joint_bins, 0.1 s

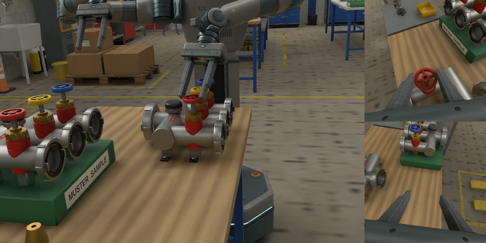R joints 116 84 -93 130 -105 84 56, 537 -472 312, 60 -10 -79, -17 -98 0, 74. L joints 99 6 -107 65 74 -46 -132, 867 -86 199, 62 -28 -73, -41 -91 0, 56. Torso joints 692. Base. Camera 1989 -26 513, -94 -8 -33, -6 100 -6

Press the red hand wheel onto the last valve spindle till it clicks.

128 128 128 128 128 128 128 147 127 128 128 127 127 129 128 91 128 128 128 128
